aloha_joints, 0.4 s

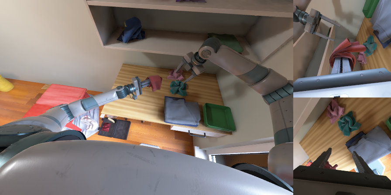R joints 69 38 -70 107 68 -85 112, 643 -140 1142, 24 20 -95, -69 -65 -31, 85. L joints 26 41 -57 107 155 0 173, 616 39 1097, 60 -80 -4, -23 -12 -97, 4. Torso joints 933. Base. Head 10 58. Camera 124 12 1643, 52 9 -85, 17 -98 0
[0.454, 0.712, -0.990, 1.865, 2.697, -0.006, 3.026, 0.03, 1.205, 0.661, -1.216, 1.876, 1.187, -1.483, 1.953, 0.66, 0.933, 0.000, 0.000, 0.000, 0.174, 1.013]

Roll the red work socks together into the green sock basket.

[0.454, 0.712, -0.990, 1.865, 2.697, -0.006, 3.028, 0.00, 1.205, 0.661, -1.216, 1.876, 1.187, -1.482, 1.953, 0.66, 0.933, 0.000, 0.000, 0.000, 0.174, 1.013]
